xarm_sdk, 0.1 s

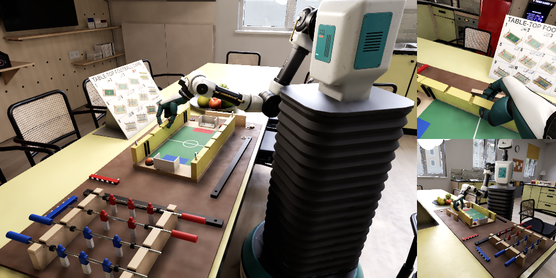R 587 -235 845, 25 35 -90, 82 -57 1, 15, tips 15 32 124, 24 62 126, 6 62 125, -10 43 56, -22 42 51. Base. Camera 636 799 1286, -19 -87 -45, -98 22 0
arm.set_servo_cartesian([586.5, -234.7, 845.0, 179.3, -25.4, 55.7])
arm.set_gripper_position(133)
arm.move_thumb(14.9, 32.3, 124.1)
arm.move_index(24.1, 62.4, 125.6)
arm.move_middle(6.5, 62.1, 125.3)
arm.move_ring(-10.4, 42.7, 55.9)
arm.move_little(-22.1, 42.0, 50.7)
base.move(0.0, 0.0, 0.0)

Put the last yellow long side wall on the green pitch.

arm.set_servo_cartesian([586.2, -235.0, 834.1, 179.2, -25.4, 55.7])
arm.set_gripper_position(3)
arm.move_thumb(17.3, 49.2, 118.2)
arm.move_index(23.2, 56.5, 123.9)
arm.move_middle(5.5, 52.3, 121.3)
arm.move_ring(-10.6, 42.9, 55.8)
arm.move_little(-21.7, 42.0, 50.6)
base.move(0.2, 0.1, 0.0)
